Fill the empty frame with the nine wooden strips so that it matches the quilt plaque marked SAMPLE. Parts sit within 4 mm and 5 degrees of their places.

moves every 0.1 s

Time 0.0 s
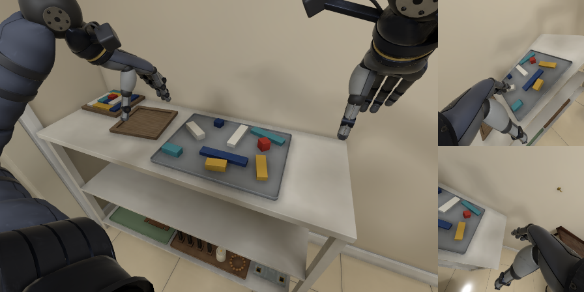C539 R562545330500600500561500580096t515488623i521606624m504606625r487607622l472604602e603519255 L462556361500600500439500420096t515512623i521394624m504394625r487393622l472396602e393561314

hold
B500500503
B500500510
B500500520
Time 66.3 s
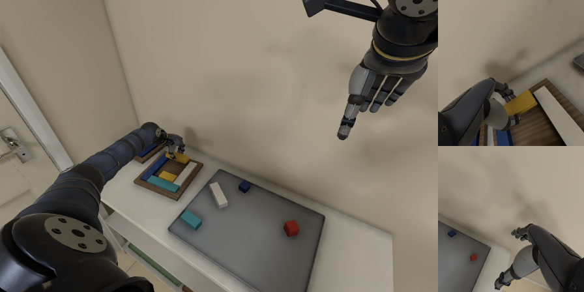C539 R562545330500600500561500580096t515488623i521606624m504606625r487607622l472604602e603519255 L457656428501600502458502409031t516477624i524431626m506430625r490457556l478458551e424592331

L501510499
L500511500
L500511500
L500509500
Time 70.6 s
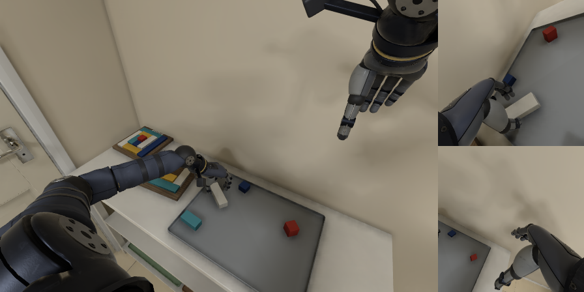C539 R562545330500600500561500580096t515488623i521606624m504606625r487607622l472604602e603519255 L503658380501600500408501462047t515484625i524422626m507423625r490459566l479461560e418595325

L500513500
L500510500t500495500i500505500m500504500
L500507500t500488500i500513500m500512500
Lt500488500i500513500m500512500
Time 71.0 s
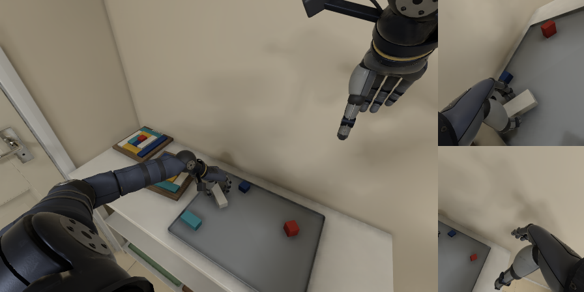C539 R562545330500600500561500580096t515488623i521606624m504606625r487607622l472604602e603519255 L503662380501600500408501462037t515479625i524428626m507428625r490459566l479461560e419598324

Lt500497499i499502499m500501499r500500499l500500499
L500500500t501493498i499501499m499500499r500500498l500499498
Lt501488497i499503498m499502498r500500497l500500497
Li499505499m500504499r500500497l501500497
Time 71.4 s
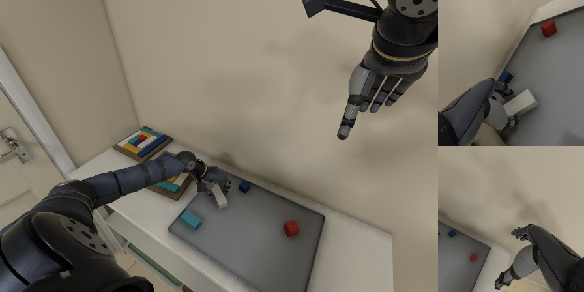C539 R562545330500600500561500580096t515488623i521606624m504606625r487607622l472604602e603519255 L503663380501600500408501462032t515476624i524429625m506429625r490460565l479461558e419598324

Li499507499m500506499r500500497l501500497
Lt501490498r500500497
Lr500500497l500500498
Lr500500497l500500498
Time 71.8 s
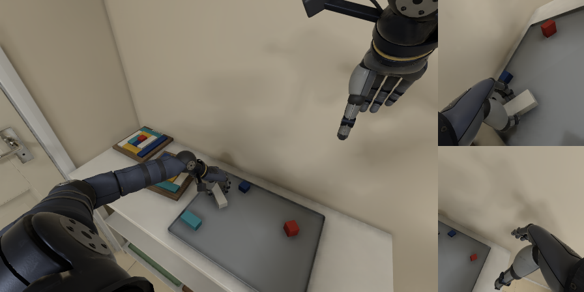C539 R562545330500600500561500580096t515488623i521606624m504606625r487607622l472604602e603519255 L503663380501600500408501462031t515476624i524430626m506430625r490460561l479461555e419598324

L500498500
L500490500t501489498r500499497l500499498
L499480500
L495475502500496500500
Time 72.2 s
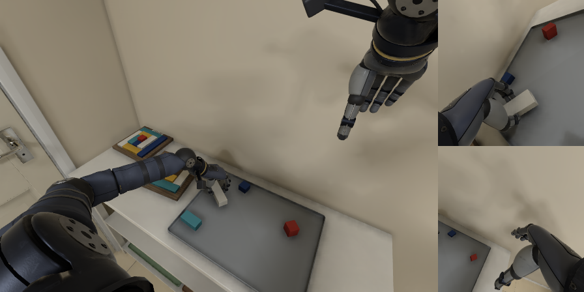C539 R562545330500600500561500580096t515488623i521606624m504606625r487607622l472604602e603519255 L503658380501600501408501462031t515476624i524430626m506430625r490459558l479460552e418596324

L491475505500490500500r500499499l500499499
L488480507500486500500
L486487507500483500500
L485492508500482500500r499499499l500499499
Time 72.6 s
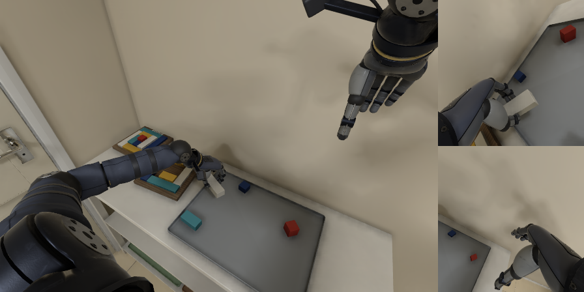C539 R562545330500600500561500580096t515488623i521606624m504606625r487607622l472604602e603519255 L498650383501600501417502444031t515476624i524430626m506430625r490458557l478459551e413590324

L484494509500482500500
L484496509500482500500
L484497509500482500500
L484498509500482500500
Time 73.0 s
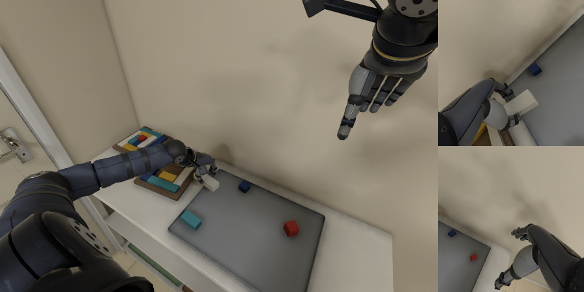C539 R562545330500600500561500580096t515488623i521606624m504606625r487607622l472604602e603519255 L491648387501600501436502423031t515476624i524430626m506430625r490458556l478458551e410589322

L483499509500482500500
L483500509500482501500e497499498
L484500509500482501500
L484500509500482500500
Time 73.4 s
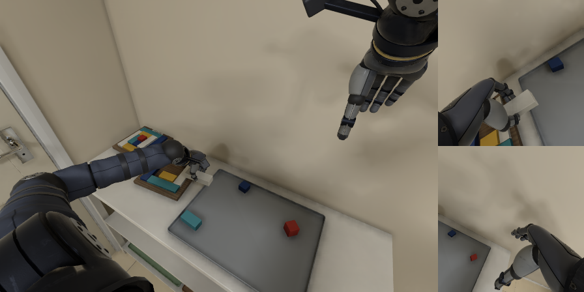C539 R562545330500600500561500580096t515488623i521606624m504606625r487607622l472604602e603519255 L483647391501600501459501409031t515476624i524430626m506430625r490458556l478458551e408589321

L483500509500482500500
L483499509501482501500
L484500509500482501500t500489498m500505498r500499500
L484500509500482500500
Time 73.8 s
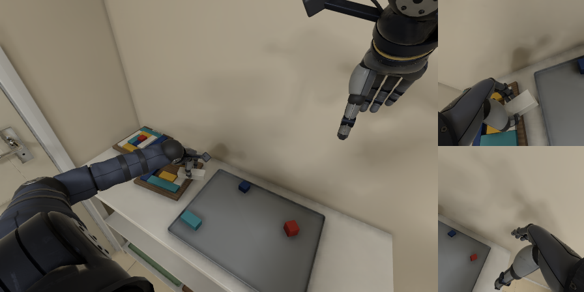C539 R562545330500600500561500580096t515488623i521606624m504606625r487607622l472604602e603519255 L476647396500600502486502401031t515476624i524430626m506430625r490457556l478458551e409591320

L484500509500482500500
L483500509500482501500
L483499510500482501500
L484499509500482500500
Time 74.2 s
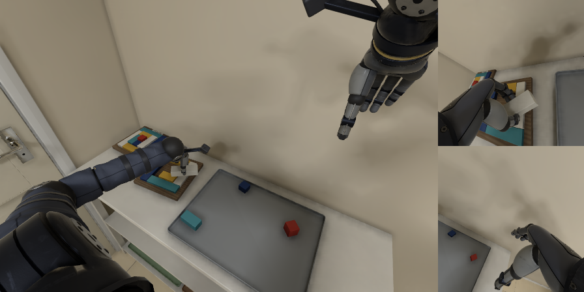C539 R562545330500600500561500580096t515488623i521606624m504606625r487607622l472604602e603519255 L468647400500600501514501401031t514476624i524431626m506430625r490457556l478458551e412594320

L484500509500482500500
L484500509500482501500
L483499509500482501500
L484499509500482500500
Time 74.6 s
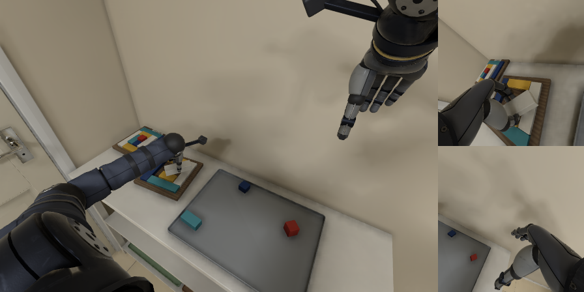C539 R562545330500600500561500580096t515488623i521606624m504606625r487607622l472604602e603519255 L461647404499600501541501409031t514477624i524431626m506430625r490457556l478458551e416597321

L484500509500482500500
L483500509501482501500
L484500509500482501500
L484499510500482500500
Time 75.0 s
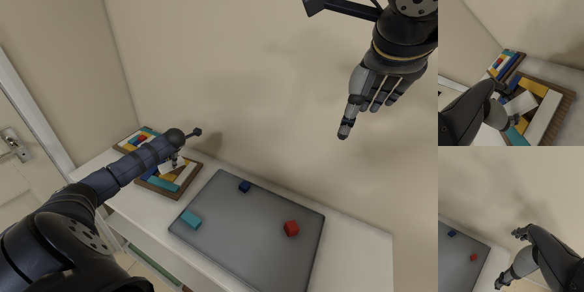C539 R562545330500600500561500580096t515488623i521606624m504606625r487607622l472604602e603519255 L454648408499600501564502423031t514477624i524431626m506430625r490457556l478458551e421600323

L484500510500482500500
L483501509500482501500
L483502509500482501500
L483503509501482500500
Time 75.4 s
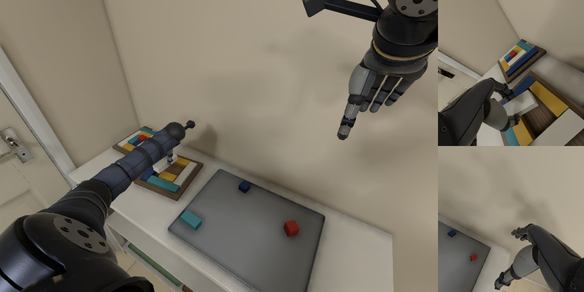C539 R562545330500600500561500580096t515488623i521606624m504606625r487607622l472604602e603519255 L446648413499600500583501444031t514477624i524431626m506430625r490457556l478458551e428601327

L485505509501484500500
L489509506500490501500
L494511503500496501500
L497507501500499500500
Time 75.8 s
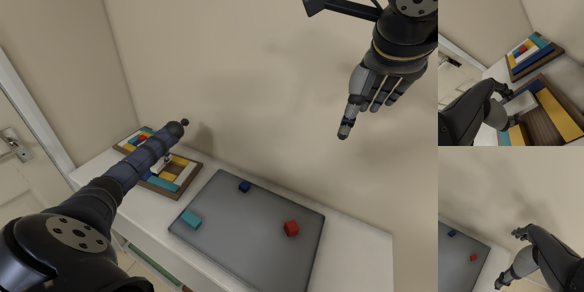C539 R562545330500600500561500580096t515488623i521606624m504606625r487607622l472604602e603519255 L441652415498600500591502458031t514477624i524431626m506430625r490457556l478458551e433601330

L499502500
hold
L500500500
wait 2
L501500501500499500500
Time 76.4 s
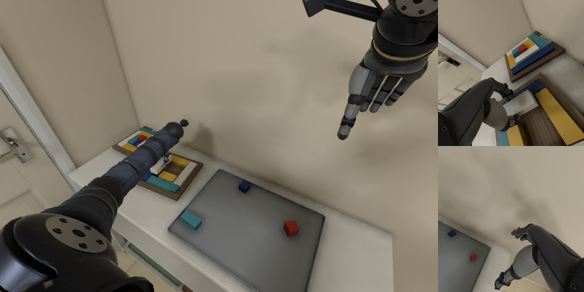C539 R562545330500600500561500580096t515488623i521606624m504606625r487607622l472604602e603519255 L441653416499600500591502458031t514477624i524431626m506430625r490457556l478458551e433601330

hold
L501503501
L500506500
L501507499
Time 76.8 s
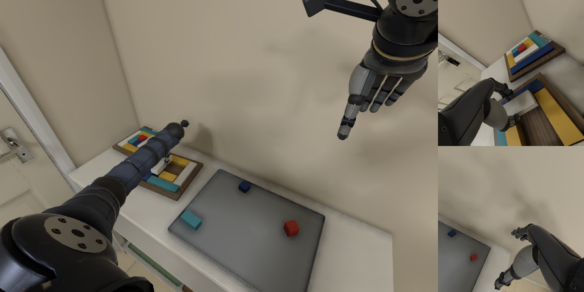C539 R562545330500600500561500580096t515488623i521606624m504606625r487607622l472604602e603519255 L441654416499600500591501459031t514477624i524431626m506430625r490457556l478458551e435602330

L501507499
L501508500
L500508500
L500508500
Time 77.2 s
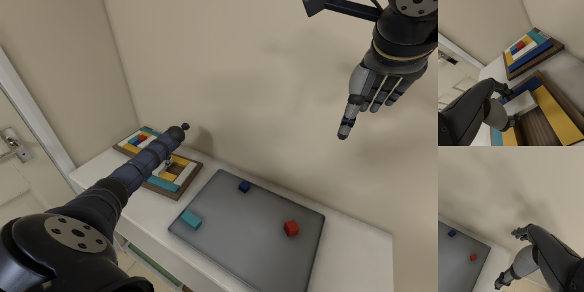C539 R562545330500600500561500580096t515488623i521606624m504606625r487607622l472604602e603519255 L441658416499600500591501459031t514477624i524431626m506430625r490457556l478458551e436603330

L500507499
hold
hold
L500500500
hold
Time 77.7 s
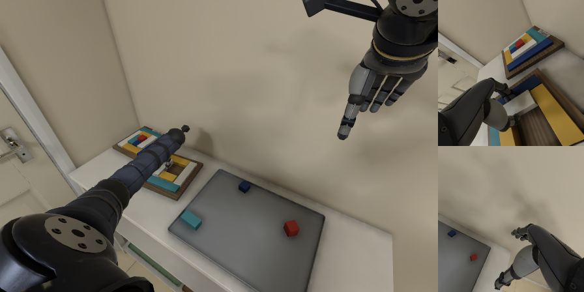C539 R562545330500600500561500580096t515488623i521606624m504606625r487607622l472604602e603519255 L441660416499600500591501459031t514477624i524431626m506430625r490457556l478458551e436603330

hold
L499499500500499500500
L498500500t501492498i500504499m500503499
Lt500497500i500501500m500501500
L499500500t500501500i500499500m500499500
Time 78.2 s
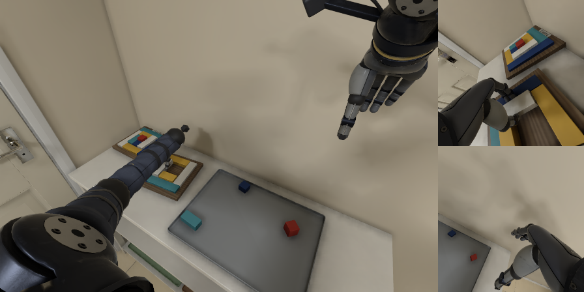C539 R562545330500600500561500580096t515488623i521606624m504606625r487607622l472604602e603519255 L441660416499600500592501460032t514477624i524430626m507430625r490457556l478458551e437603330

Lt500502500i500498500m500498500
Lt500503500i500497500m500497500
Lt500504500i500496500m500496500
Li500496500r500501501l500501501
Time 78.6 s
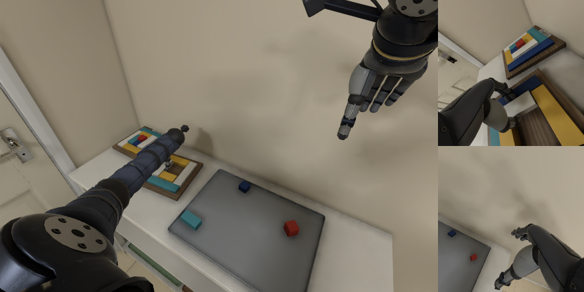C539 R562545330500600500561500580096t515488623i521606624m504606625r487607622l472604602e603519255 L441660416499600500592501460039t514480625i524427626m507426625r490457556l478458551e437603330

Lt501502500r500500503
Lt501503500i500497500m500497500r500501504l501502505
Lr500501503l501501503
L500497499r500503504l501501506
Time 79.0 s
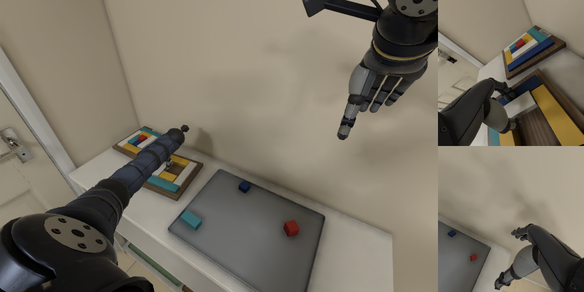C539 R562545330500600500561500580096t515488623i521606624m504606625r487607622l472604602e603519255 L441660416499600500592501460046t515484625i524423626m507423625r490458560l478460554e437603330

L501489499r500502504e493495501
L502482497500501500500r500502503l500501504
L507481489500505500500r500500502
L511484480500510500500r500500502
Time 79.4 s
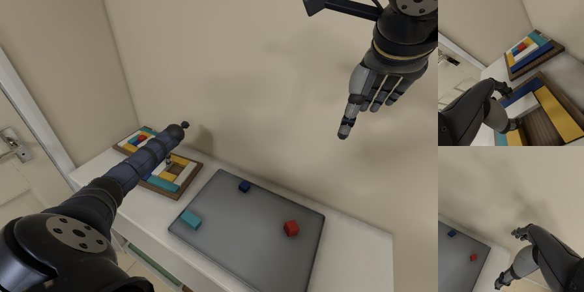C539 R562545330500600500561500580096t515488623i521606624m504606625r487607622l472604602e603519255 L442654414498600501590502457047t515484625i524423626m507422625r490461564l478461559e432601329

L513490477500514500500
L513495477500517500500r500499501
L513498478499518500500
L513499479499518500500
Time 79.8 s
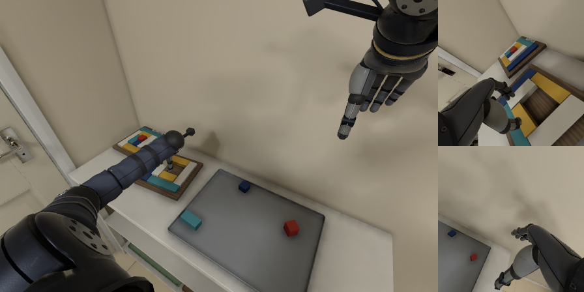C539 R562545330500600500561500580096t515488623i521606624m504606625r487607622l472604602e603519255 L448651404498600501577502436047t515484625i524423626m507422625r490460566l478461559e420601322

L513499479500518499500
L513500478500519499500
L513500478500519500500
L513500478499518500500e480486491
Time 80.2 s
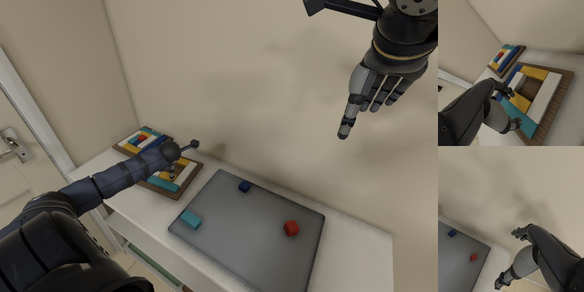C539 R562545330500600500561500580096t515488623i521606624m504606625r487607622l472604602e603519255 L454651394499600502556502417047t515484625i524423626m507422625r490460566l478461559e410598316

L513500479499518500500
L513500479500518499500
L513500479500518499500
L513500479500518500500
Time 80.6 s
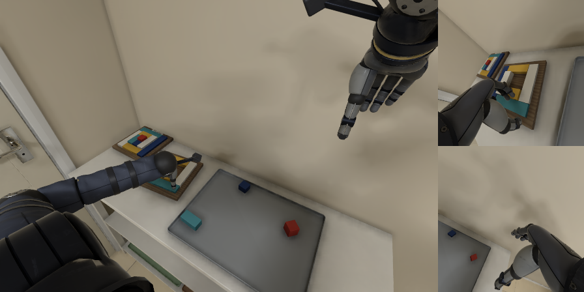C539 R562545330500600500561500580096t515488623i521606624m504606625r487607622l472604602e603519255 L459651385499600502531502405047t515484625i524423626m507422625r490460566l478461559e403591312

L513499479500518500500
L513499479499518500500
L513500478499518500500
L513500478500518499500e490479499
